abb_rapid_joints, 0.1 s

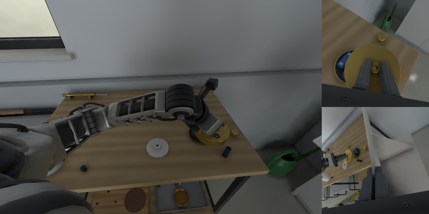R joints 119 68 -96 50 -46 99 -27, 481 -454 1151, 34 68 -65, 50 -72 -49, 3. L joints 48 35 -54 125 -143 81 39, 466 56 919, 61 -36 -71, -51 -86 0, 18. Torso joints 358. Base. Head 31 39. Camera 114 44 1242, 67 40 -63, 52 -86 0
T_ROB_R: MoveAbsJ [119.4,67.7,-95.8,50.4,-45.7,99.4,-27.1], vmax, fine, tool0;
T_ROB_R: g_MoveTo 2.7;
T_ROB_L: MoveAbsJ [48.4,34.8,-53.7,124.8,-143.4,80.5,38.7], vmax, fine, tool0;
T_ROB_L: g_MoveTo 18.0;
Set_torso [357.5];
Set_base [0.0,0.0,0.0];
Set_head [31.0,39.0];

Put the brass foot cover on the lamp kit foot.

T_ROB_R: MoveAbsJ [119.4,67.7,-95.8,50.3,-45.5,99.6,-26.9], vmax, fine, tool0;
T_ROB_R: g_MoveTo 0.0;
T_ROB_L: MoveAbsJ [49.0,38.2,-51.1,119.2,-138.6,74.9,32.6], vmax, fine, tool0;
T_ROB_L: g_MoveTo 9.6;
